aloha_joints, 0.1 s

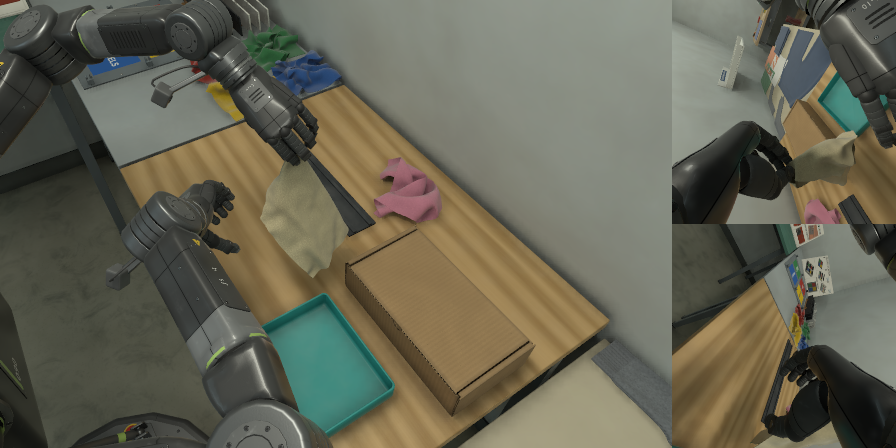R joints 111 32 -90 123 72 -54 6, 419 21 202, 53 -1 -85, 6 100 3, 55, tips 15 12 124, 21 82 125, 4 82 125, -13 82 122, -28 84 109. L joints 117 30 -89 83 113 -59 -45, 556 25 303, 44 -3 -90, 1 100 -3, 0, tips 16 -44 122, 20 -58 126, 4 -57 125, -13 -52 122, -28 -53 109. Torso joints 255. Base. Camera 281 -527 841, 35 55 -76, 84 -54 0
[2.049, 0.519, -1.554, 1.442, 1.977, -1.030, -0.777, 0.00, 0.016, -0.044, 0.122, 0.020, -0.058, 0.126, 0.004, -0.057, 0.125, -0.013, -0.052, 0.122, -0.028, -0.053, 0.109, 1.945, 0.563, -1.567, 2.152, 1.250, -0.947, 0.105, 0.57, 0.015, 0.012, 0.124, 0.021, 0.082, 0.125, 0.004, 0.082, 0.125, -0.013, 0.082, 0.122, -0.028, 0.084, 0.109, 0.255, 0.000, 0.000, 0.000]

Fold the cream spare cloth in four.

[2.051, 0.509, -1.555, 1.438, 1.975, -1.029, -0.771, 0.00, 0.019, -0.068, 0.109, 0.019, -0.040, 0.118, 0.005, -0.049, 0.121, -0.013, -0.052, 0.122, -0.028, -0.054, 0.109, 1.945, 0.576, -1.567, 2.159, 1.252, -0.944, 0.101, 0.57, 0.015, 0.011, 0.124, 0.021, 0.081, 0.125, 0.004, 0.082, 0.125, -0.013, 0.081, 0.122, -0.028, 0.084, 0.109, 0.255, 0.001, 0.050, 0.000]
